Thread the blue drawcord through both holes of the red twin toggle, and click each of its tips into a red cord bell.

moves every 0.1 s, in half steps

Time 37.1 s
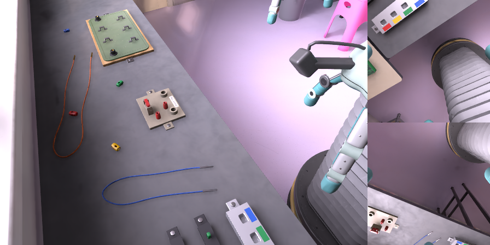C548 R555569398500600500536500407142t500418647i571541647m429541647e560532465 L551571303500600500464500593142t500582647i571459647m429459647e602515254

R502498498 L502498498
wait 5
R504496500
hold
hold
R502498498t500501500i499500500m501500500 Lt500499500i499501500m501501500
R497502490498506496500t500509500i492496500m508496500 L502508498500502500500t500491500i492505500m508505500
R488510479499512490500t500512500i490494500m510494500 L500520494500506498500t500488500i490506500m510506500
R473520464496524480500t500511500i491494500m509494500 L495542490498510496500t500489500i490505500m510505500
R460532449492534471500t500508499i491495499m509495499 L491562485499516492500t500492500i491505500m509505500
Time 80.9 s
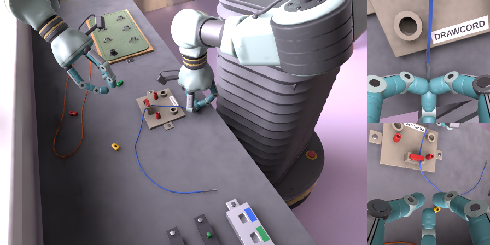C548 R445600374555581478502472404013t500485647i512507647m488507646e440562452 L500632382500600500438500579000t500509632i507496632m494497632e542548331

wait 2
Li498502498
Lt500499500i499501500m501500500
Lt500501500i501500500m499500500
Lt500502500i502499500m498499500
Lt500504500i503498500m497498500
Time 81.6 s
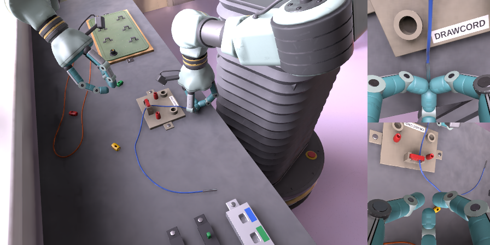C548 R445600375555581478502472404013t500485647i512507647m488507646e440562452 L500632382500600500438500579002t500510633i508495633m493496632e542549331

Lt500505500i504498500m496497500
hold
Lt500503500i503498500
Lt500502500m499500500
L502494500
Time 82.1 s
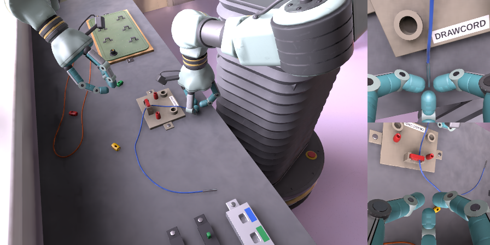C548 R445600374555581478502472404013t500485647i512507647m488507646e440562452 L500632382500600500438500579012t500515632i512493632m489494632e542549331

L502486500
L502468498t500499500m499499500
L503450492
L506436474m498499500
L508430454500502498500
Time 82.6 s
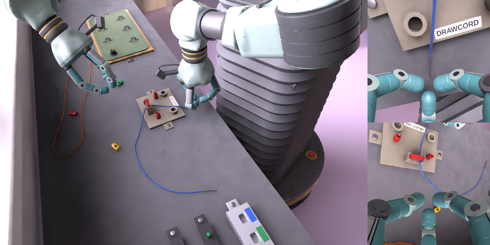C548 R445600374555581478502472404013t500485647i512507647m488507646e440562452 L500625381500600500438500579013t500515632i512492632m488493632e542544330

L512434425500502496500
L514444401500504494500
L516454383500504494500
L516462373502504494500
L517472367502504494500
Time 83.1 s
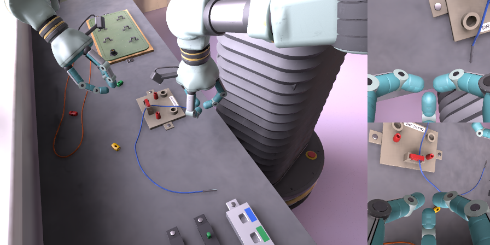C548 R445600374555581478502472404013t500485647i512507647m488507646e440562452 L502615361503600500440502580013t500515632i512492632m487493632e553534321

L517482367501504492500
L517498367501504492500
L517510367501504492500
L517524369500504494500
L516532377500504494500
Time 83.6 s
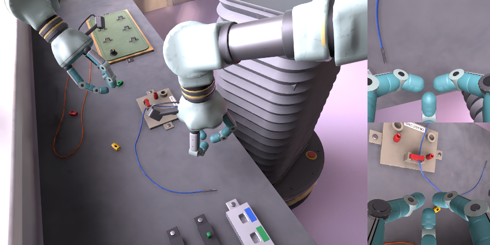C548 R445600374555581478502472404013t500485647i512507647m488507646e440562453 L505614334509600501443504582013t500515632i512492632m487493632e564531314

L515538395498504494500
L513538415498504496500i500501500
L511532445
L507524468
L505514486
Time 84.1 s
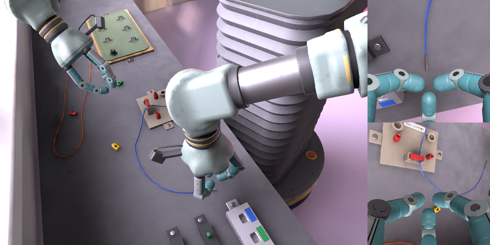C548 R445600374555581478502472404013t500485647i512507647m488507646e440562453 L507622317512599501445506583013t500515632i513493632m487493632e565536313

hold
L502500500500500500500
hold
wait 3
L504502500
L504508500
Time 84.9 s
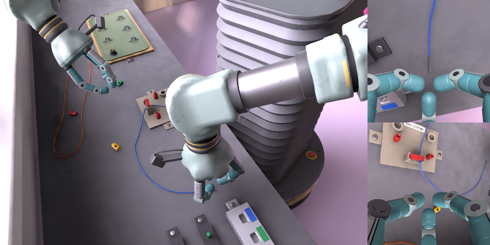C548 R445600374555581478502472404013t500485647i512507647m488507646e440562453 L507623316512599501445506583013t500515632i512493632m487493632e565537313

L506516502
L506522502
L508526503
L508528501500498500500
L506526500
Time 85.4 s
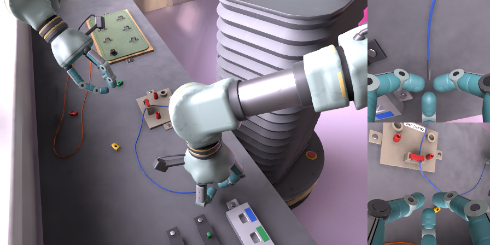C548 R445600374555581478502472404013t500485647i512507647m488507646e440562453 L508628317512599501445506583013t500515632i512493632m487493632e565540313

L506522500
L504516502
L504508502
L504504502
hold
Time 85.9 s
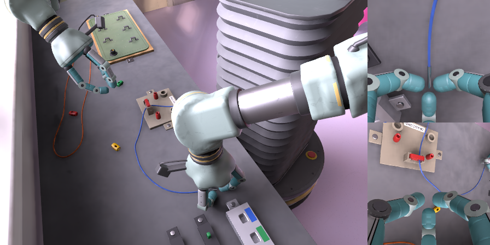C548 R445600374555581478502472404013t500485647i512507647m488507646e440562453 L508632317512599501444506583013t500515632i512493632m487493632e565542313

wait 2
Li500499501
Lt500496500i496502500m504502500
hold
Lt500496500i496502500
Lt500496500i496502500m504502500
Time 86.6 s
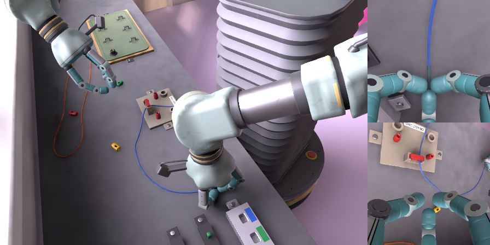C548 R445600374555581478502472404013t500485647i512507647m488507646e440562453 L508632317512599501444506583005t500511632i509495632m491495632e565542313

L502498500t500496501i496502501m504502501
Lt500501500i501500500m504502500
Lt500500499i500501500m501500500
Lt500498498i497502497m503502497
Lt500496498i495503497m504502496
